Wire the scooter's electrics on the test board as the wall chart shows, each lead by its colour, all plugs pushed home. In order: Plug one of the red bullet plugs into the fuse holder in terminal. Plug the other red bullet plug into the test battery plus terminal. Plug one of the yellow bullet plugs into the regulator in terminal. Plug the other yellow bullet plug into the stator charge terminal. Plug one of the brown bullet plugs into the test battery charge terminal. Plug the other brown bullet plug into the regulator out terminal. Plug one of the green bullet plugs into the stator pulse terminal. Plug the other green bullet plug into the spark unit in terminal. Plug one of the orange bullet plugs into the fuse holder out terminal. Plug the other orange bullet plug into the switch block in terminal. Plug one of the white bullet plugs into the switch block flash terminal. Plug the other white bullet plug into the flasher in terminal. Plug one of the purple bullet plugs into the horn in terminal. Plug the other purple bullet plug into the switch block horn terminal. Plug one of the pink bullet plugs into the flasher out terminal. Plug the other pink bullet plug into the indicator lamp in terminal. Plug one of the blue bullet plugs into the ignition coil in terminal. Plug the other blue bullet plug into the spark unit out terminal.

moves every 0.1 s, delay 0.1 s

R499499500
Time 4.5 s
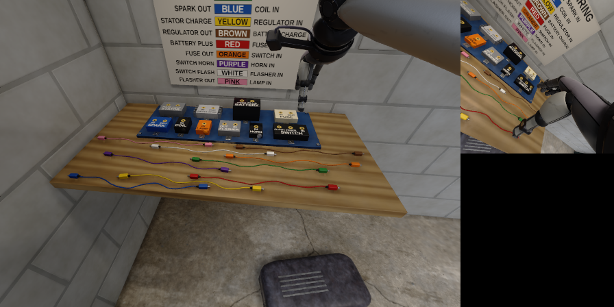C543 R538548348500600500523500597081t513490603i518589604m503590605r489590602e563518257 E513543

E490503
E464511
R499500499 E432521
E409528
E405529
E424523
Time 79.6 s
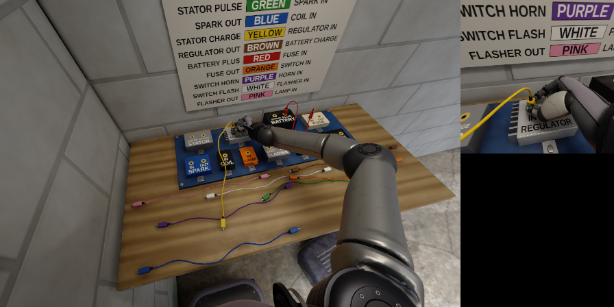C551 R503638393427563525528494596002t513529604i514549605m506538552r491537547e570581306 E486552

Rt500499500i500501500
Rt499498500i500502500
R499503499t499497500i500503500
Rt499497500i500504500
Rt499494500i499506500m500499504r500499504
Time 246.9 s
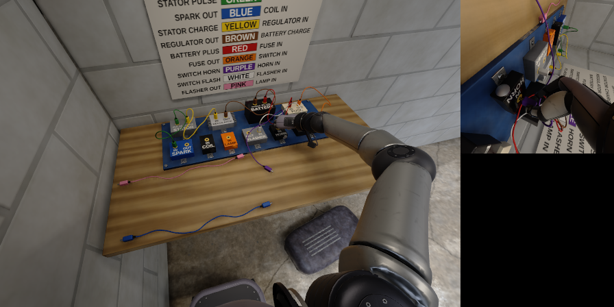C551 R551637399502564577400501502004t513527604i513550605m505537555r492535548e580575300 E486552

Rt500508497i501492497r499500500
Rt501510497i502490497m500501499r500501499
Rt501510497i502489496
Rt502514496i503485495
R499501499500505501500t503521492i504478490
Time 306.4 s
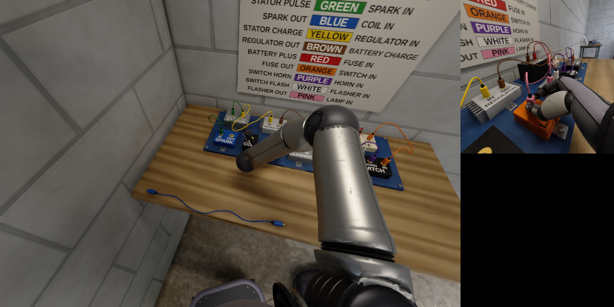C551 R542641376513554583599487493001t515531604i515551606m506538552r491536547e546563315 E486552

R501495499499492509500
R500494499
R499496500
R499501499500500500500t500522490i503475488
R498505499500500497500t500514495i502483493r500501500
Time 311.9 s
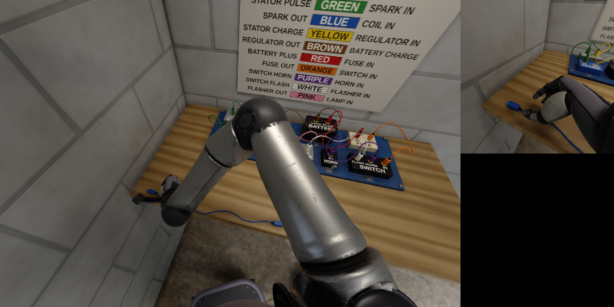C551 R442642325435574516524500597015t512520605i513559606m505536562r491534556e512555308 E486552

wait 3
R500499500
hold
hold
R489505503
R478511505
R472517506
R474520506
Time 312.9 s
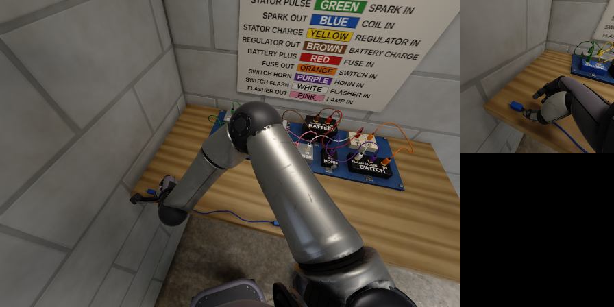C551 R438644326435574516524500597015t512520605i513559606m505536562r491534556e510556308 E486552

R482519504
R489517502
R495512500
hold
hold
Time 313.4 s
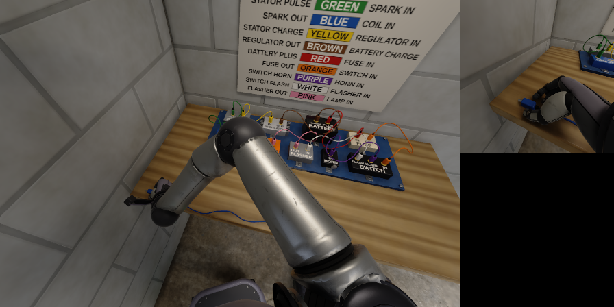C551 R433651327435574516524500597015t512520605i513559606m505536562r491534556e504564307 E486552

hold
hold
Rt500506500i500494500
hold
Ri500493500
Rt499505500i500493500
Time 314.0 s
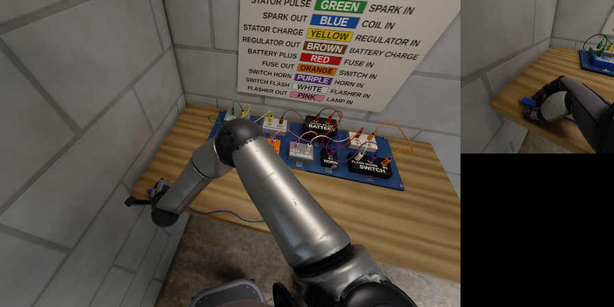C551 R433651327435574516524500597009t513524605i513555606m505536562r491534556e504564307 E486552

Rt500505500i501493500
Rt500505500i501492500
Rt500504499i501494498
Rt500509497i501490496m500500498r500500498
Rt500514495i502485494m500500497
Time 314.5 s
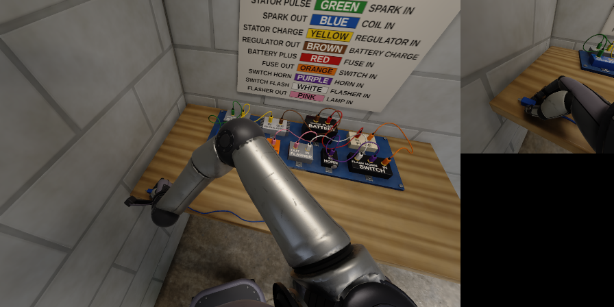C551 R433651327435574516524500597003t513527605i513550607m505536562r491534556e504564307 E486552

Rt501514495r500500497
R499497500m500500497
R500491500r500500498
R500483500t500511496i502488495m500500497r500500498
R500474500t500507498i502492497r500500498
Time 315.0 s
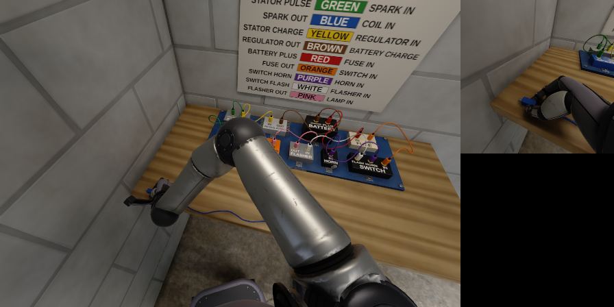C551 R433650327435574516524500597003t513528605i513549606m505536558r491534552e504564307 E486552

R500473499t500507498i501494498m500500497r500500498
Rr500501498
R499489499m500501499
hold
hold
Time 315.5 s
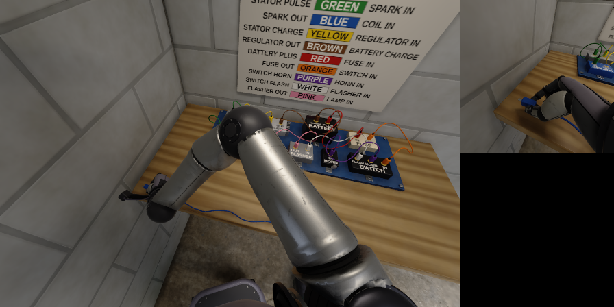C551 R433643327435574516524500597004t513527605i513550606m505537555r491535549e506558306 E486552

hold
hold
R507492505499499491500
R515483511497497482500
R526476519495496475500
R536472524494495472500
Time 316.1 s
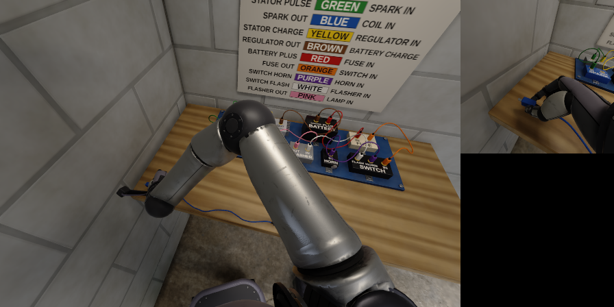C551 R435640329443581514523499597004t513527605i513550606m505537555r491535549e506554306 E486552

R544472529494495472500t501508498i501493498e522460491
R548472532494495472500t501509497i501491497e524465492
R552474535495495472500t501510497i501490497m500500499r500501499e525473495
R553475536495495472500t501509497i501491497
R555478536496495472500t501510497i502490497m500500498
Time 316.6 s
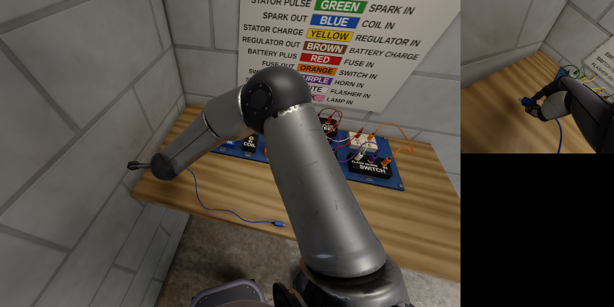C551 R454631341476597505516499599003t513528604i513550606m505537555r491536548e514539302 E486552

R556479536496496472500t501508498i501491497
R557481537496496473500t501510497i502490496r500500499
R557482538497496473500t501511497i502489496
R558484538497496473500t501513496i502488496
R558486537497495472500t502514495i502487495
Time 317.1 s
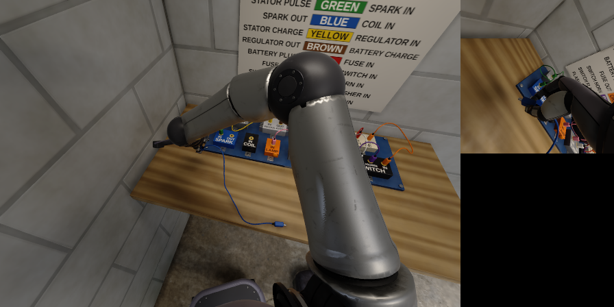C551 R477623356512599500511499599003t513528605i513549606m505538553r491536547e522535302 E486552

R558488537498496472500
R558491537498496472500i502486495
R557494537499496472500t501513496
R557497537499495472500
R555504536500495472500
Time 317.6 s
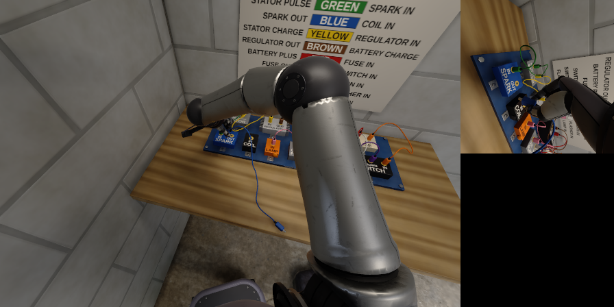C551 R500619370547588499505499600003t514528604i513549606m505537553r491536547e526537304 E486552

R551510533500496472500
R541520526500497477500
R530525519500498483500
R517521511
R509512505501499495500t501512496i502488496
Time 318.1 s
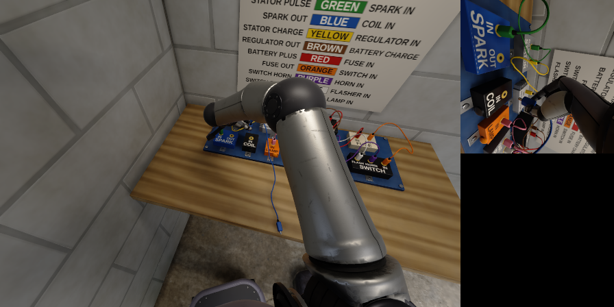C551 R518625382571570501500499600003t514528604i513549606m505537553r491536547e524547309 E486552

Rt500508498i501492498
Rt500506498i501493498m500500501r500500501
hold
Rm500500502
Ri501493498r500499501
